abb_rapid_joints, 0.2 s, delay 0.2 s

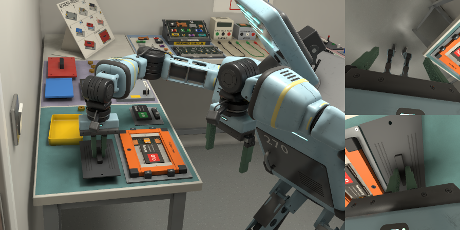R joints -48 130 83 84 97 -91 -34, 581 -339 45, 0 1 -100, 93 -37 -1, 15. L joints 148 19 -87 100 -64 97 -97, 431 34 192, 0 0 -100, 0 -100 0, 110. Torso joints 333. Base. Camera 1082 621 713, -56 -70 -44, -80 59 8
T_ROB_R: MoveAbsJ [-47.7,130.2,82.7,84.2,96.8,-91.1,-33.9], vmax, fine, tool0;
T_ROB_R: g_MoveTo 15.0;
T_ROB_L: MoveAbsJ [148.1,19.0,-86.6,99.6,-63.5,97.1,-96.9], vmax, fine, tool0;
T_ROB_L: g_MoveTo 110.0;
Set_torso [333.1];
Set_base [0.0,0.0,0.0];

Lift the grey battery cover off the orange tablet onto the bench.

T_ROB_R: MoveAbsJ [-48.7,130.1,81.9,84.6,96.2,-89.4,-33.8], vmax, fine, tool0;
T_ROB_R: g_MoveTo 0.4;
